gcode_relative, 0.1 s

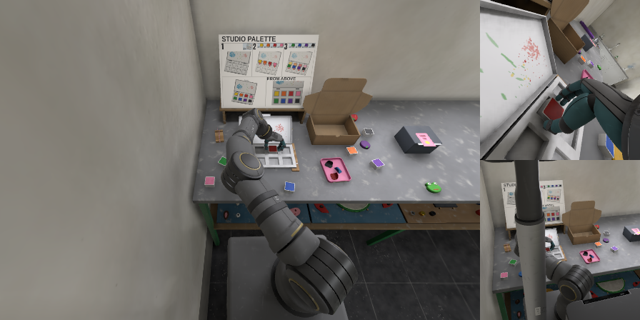R 586 -8 32, 0 1 -100, 0 -100 -1, 42, tips 13 11 105, 18 65 105, 3 65 105. Base. Head -1 54. Camera 14 158 732, 59 -2 -81, -2 -100 0

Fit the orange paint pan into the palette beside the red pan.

G91 G1 X-8.5 Y-11.2 Z10.7 A0.0 B0.0 C1.0 S48.1
M100 (thumb) 0.0 -4.1 0.0
M100 (index) 0.0 5.7 0.0
M100 (middle) 0.0 5.0 0.0
